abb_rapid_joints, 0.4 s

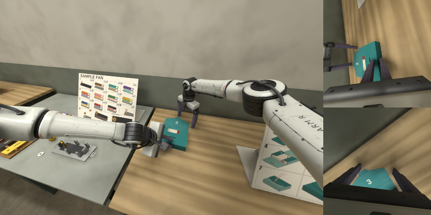R joints 92 23 -116 44 -73 75 89, 627 -291 13, 1 -6 -100, -94 -34 1, 119. L joints 97 11 -118 100 -119 29 -17, 467 -131 39, 29 -57 -76, -70 42 -58, 20. Torso joints 367. Base. Camera 154 -19 502, 78 -18 -59, -22 -97 0
T_ROB_R: MoveAbsJ [92.3,23.3,-116.2,44.4,-73.3,74.6,88.8], vmax, fine, tool0;
T_ROB_R: g_MoveTo 119.4;
T_ROB_L: MoveAbsJ [97.5,11.0,-117.9,100.2,-119.1,29.0,-17.0], vmax, fine, tool0;
T_ROB_L: g_MoveTo 20.5;
Set_torso [367.5];
Set_base [0.0,0.0,0.0];

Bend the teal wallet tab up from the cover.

T_ROB_R: MoveAbsJ [92.9,24.1,-116.5,47.0,-73.6,74.6,90.5], vmax, fine, tool0;
T_ROB_R: g_MoveTo 119.6;
T_ROB_L: MoveAbsJ [97.4,10.5,-118.2,99.4,-117.9,28.8,-17.5], vmax, fine, tool0;
T_ROB_L: g_MoveTo 20.1;
